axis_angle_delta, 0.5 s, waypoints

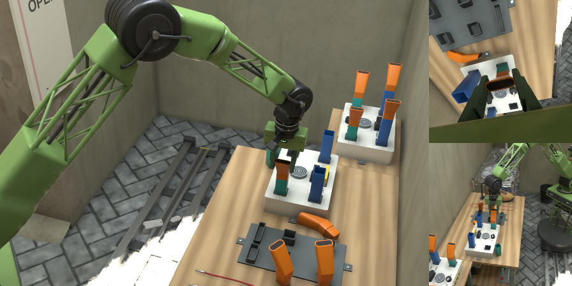R 923 0 174, 0 0 -100, -69 72 0, 45. Base. Camera 239 -874 1049, 38 72 -58, 89 -46 1

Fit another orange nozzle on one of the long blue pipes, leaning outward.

position: 0.0 0.1 -0.3; rotation: 0.56 0.82 0.06 0.4; gripper: 6.0
base: 0.0 0.0 0.0
